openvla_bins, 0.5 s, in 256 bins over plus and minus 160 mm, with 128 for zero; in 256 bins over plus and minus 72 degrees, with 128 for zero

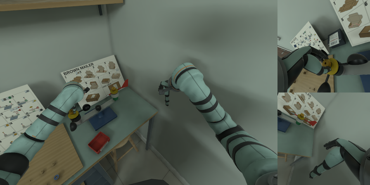R 120 18 542, -1 73 68, -18 -67 72, 81, tips 13 -10 103, 18 89 104, 3 90 105. L -369 103 612, -1 73 68, 97 17 -16, 19, tips 13 -24 105, 20 -55 105, 5 -55 105. Base. Camera 684, 1 -73 -68

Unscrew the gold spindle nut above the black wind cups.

128 128 128 128 128 128 255 128 128 128 128 128 128 128 128 128 128 128 128 128 141 140 72 126 138 130 129 120 129 127 122 129 128 128 128
